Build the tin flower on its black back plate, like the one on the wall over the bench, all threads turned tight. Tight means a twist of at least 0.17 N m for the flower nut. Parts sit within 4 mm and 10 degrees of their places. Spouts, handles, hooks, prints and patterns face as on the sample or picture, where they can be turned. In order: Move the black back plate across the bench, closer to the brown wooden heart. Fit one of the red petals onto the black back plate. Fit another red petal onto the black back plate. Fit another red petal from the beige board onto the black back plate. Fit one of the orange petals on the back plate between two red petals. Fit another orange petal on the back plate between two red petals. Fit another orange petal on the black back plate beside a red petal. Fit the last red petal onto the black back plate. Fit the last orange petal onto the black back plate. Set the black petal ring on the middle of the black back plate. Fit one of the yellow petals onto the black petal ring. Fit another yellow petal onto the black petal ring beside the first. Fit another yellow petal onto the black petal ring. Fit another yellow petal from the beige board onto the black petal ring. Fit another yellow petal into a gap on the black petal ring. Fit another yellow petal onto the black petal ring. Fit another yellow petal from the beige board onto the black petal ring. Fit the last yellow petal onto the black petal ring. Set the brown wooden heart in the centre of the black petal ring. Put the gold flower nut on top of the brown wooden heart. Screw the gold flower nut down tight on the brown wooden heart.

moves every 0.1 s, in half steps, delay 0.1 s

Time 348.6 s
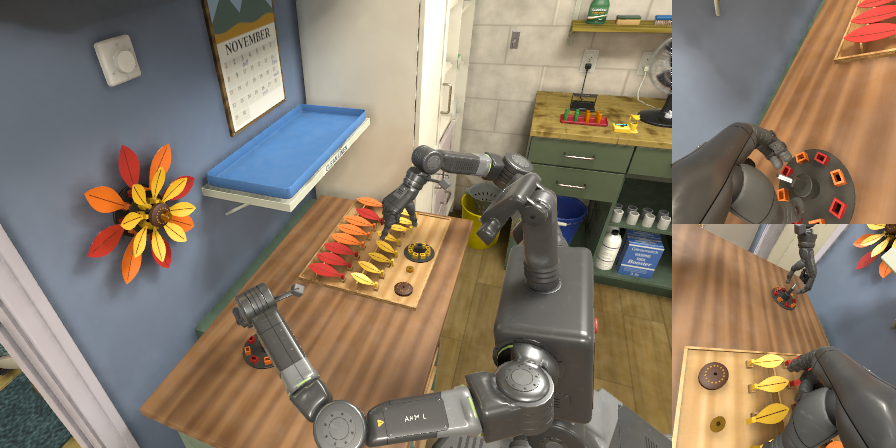C535 R534690513500600500413500450072t515488623i515606624m506544574r490540566l478539560e625666547 L438714440500600500546500411043t515482624i524424625m507425625r490460566l479461559e491689359

L500540497502500499500
L500528497
L502518499
L502506499
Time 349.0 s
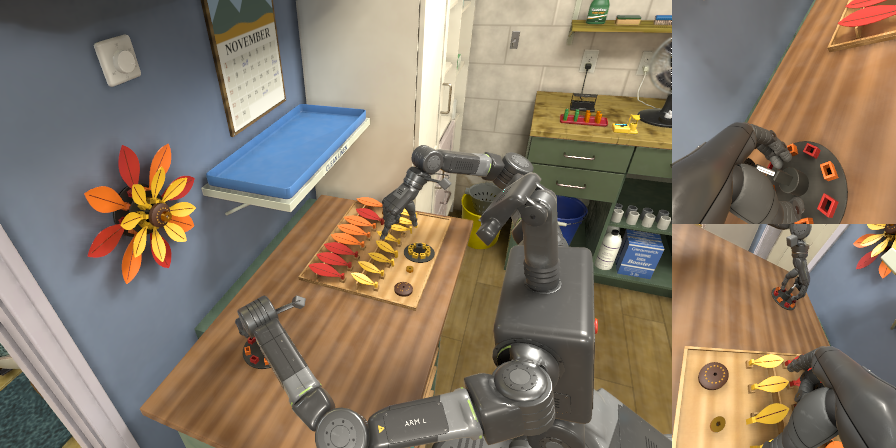C535 R534690513500600500413500450072t515488623i515606624m506544574r490540566l478539560e625666547 L438722440501600500546500411043t515482624i524424625m507425625r490460566l479461559e492694358

hold
hold
Lt500495500i500504500m500505500
hold
Li500504500m500505500
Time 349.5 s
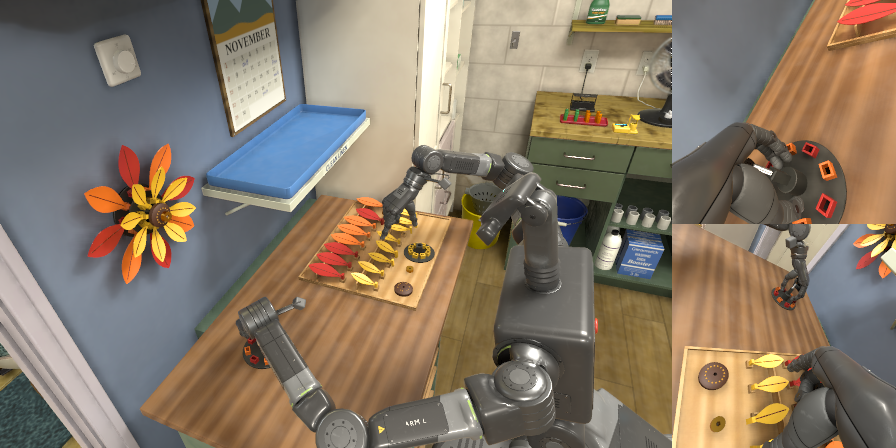C535 R534690513500600500413500450072t515488623i515606624m506544574r490540566l478539560e625666547 L438722440501600500546500411038t515480624i524426625m507427625r490460566l479461559e492695358

Lt500497500i500504500m500505500
Lt500497500i500504500m500505500
Lt500497500i500504500m500505500
Lt500497500i500504500m500500499
